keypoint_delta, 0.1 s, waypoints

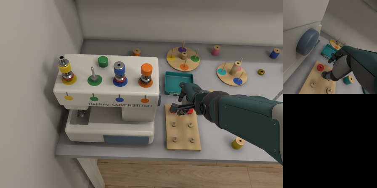R 153 620 390, -19 98 6, 15 -3 99, 22, tips 15 21 124, 15 73 126, 6 44 74. Base. Camera 687, 3 82 57, 100 -4 0

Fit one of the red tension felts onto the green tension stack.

R497510499501501503500501494t500500500i500500500m500500499 B500500500
